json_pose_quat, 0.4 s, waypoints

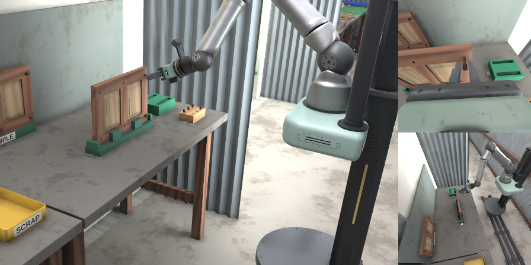R 672 112 214, 91 -1 -42, -1 -100 0, 18. Base. Camera -182 1503 690, 39 -83 -39, -89 -44 6
{"arm": {"position": [0.672, 0.112, 0.214], "rotation": [0.002, 0.843, -0.005, 0.538], "gripper": 0.018}, "base": [0.000, 0.000, 0.000]}

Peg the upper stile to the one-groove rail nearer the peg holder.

{"arm": {"position": [0.665, 0.111, 0.214], "rotation": [0.002, 0.843, -0.004, 0.538]}}
